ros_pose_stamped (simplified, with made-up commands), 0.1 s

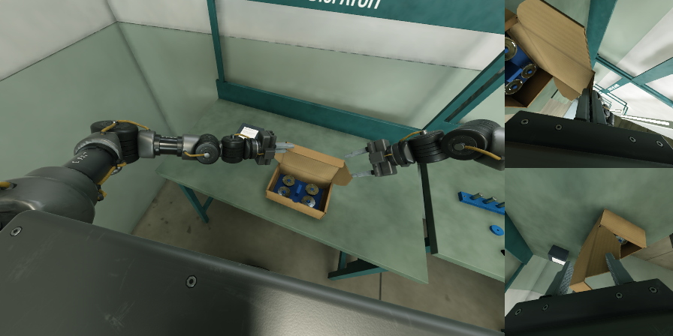R 568 -238 194, 11 63 -77, -86 -32 -39, 61. L 571 -14 228, 45 -87 -23, 35 -7 93, 2. Base. Camera 120 17 727, 55 13 -82, 23 -97 0
right_pose: {position: {x: 0.5676, y: -0.2385, z: 0.1936}, orientation: {x: -0.804, y: 0.487, z: 0.123, w: 0.318}}
right_gripper: {position: 0.0610}
left_pose: {position: {x: 0.5709, y: -0.0140, z: 0.2283}, orientation: {x: 0.728, y: 0.292, z: 0.058, w: 0.618}}
left_gripper: {position: 0.0021}
base: {forward: 0.0000, left: 0.0000, turn_left: 0.000}

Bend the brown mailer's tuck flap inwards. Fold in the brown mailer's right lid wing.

right_pose: {position: {x: 0.5602, y: -0.2239, z: 0.1944}, orientation: {x: -0.803, y: 0.488, z: 0.125, w: 0.320}}
right_gripper: {position: 0.0609}
left_pose: {position: {x: 0.5705, y: -0.0141, z: 0.2127}, orientation: {x: 0.670, y: 0.158, z: 0.203, w: 0.696}}
left_gripper: {position: 0.0003}
